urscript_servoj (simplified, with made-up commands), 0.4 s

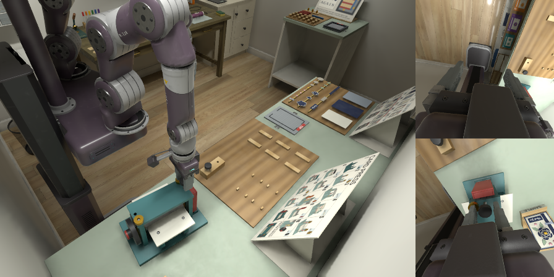R joints 77 7 42 128 17 3 -83, 112 -393 1029, 1 0 -100, -19 -98 -1, 39. L joints -33 12 44 71 0 53 33, 413 -42 1147, 0 0 -100, 0 -100 0, 94. Torso joints 865. Base. Camera -198 -769 1679, 53 49 -69, 71 -70 5
right: servoj([1.3381, 0.1277, 0.7376, 2.2343, 0.2996, 0.0441, -1.4503])
right: rq_move(149)
left: servoj([-0.5777, 0.2029, 0.7664, 1.2414, -0.0005, 0.9315, 0.5780])
left: rq_move(0)
set_torso([0.865])
set_base([0.000, 0.000, 0.0000])

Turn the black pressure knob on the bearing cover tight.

right: servoj([1.3383, 0.0693, 0.8152, 2.1859, 0.0627, 0.0740, -2.0409])
left: servoj([-0.5780, 0.2027, 0.7658, 1.2416, -0.0006, 0.9324, 0.5783])
set_base([0.000, 0.000, -0.0001])
